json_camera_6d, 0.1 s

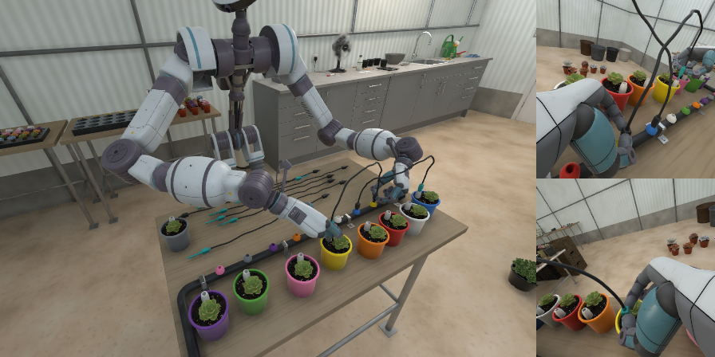R 186 140 707, 68 32 66, 47 49 -73, 1, tips 21 42 133, 28 71 135, 9 56 78. L 407 77 919, -70 66 28, -13 -50 85, 0, tips 26 -43 133, 27 -72 135, 9 -56 78. Base. Camera 637, -3 -84 -54
{"right": {"position": [0.186, 0.140, 0.707], "rotation": [0.563, -0.806, -0.183, 0.471, 0.495, -0.730], "gripper": 0.001, "thumb": [0.021, 0.042, 0.133], "index": [0.028, 0.071, 0.135], "middle": [0.009, 0.056, 0.078]}, "left": {"position": [0.407, 0.077, 0.919], "rotation": [-0.703, -0.562, -0.437, -0.130, -0.502, 0.855], "gripper": 0.000, "thumb": [0.026, -0.043, 0.133], "index": [0.027, -0.072, 0.135], "middle": [0.009, -0.056, 0.078]}, "base": [0.000, 0.000, 0.000]}

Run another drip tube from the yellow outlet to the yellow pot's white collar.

{"right": {"position": [0.186, 0.149, 0.713], "rotation": [0.565, -0.804, -0.184, 0.470, 0.497, -0.729], "gripper": 0.000, "thumb": [0.024, 0.059, 0.125], "index": [0.031, 0.053, 0.124], "middle": [0.009, 0.056, 0.078]}, "left": {"position": [0.405, 0.085, 0.923], "rotation": [-0.703, -0.561, -0.437, -0.129, -0.504, 0.854], "gripper": 0.000, "thumb": [0.029, -0.069, 0.118], "index": [0.033, -0.047, 0.118], "middle": [0.009, -0.056, 0.078]}, "base": [0.000, 0.000, 0.000]}
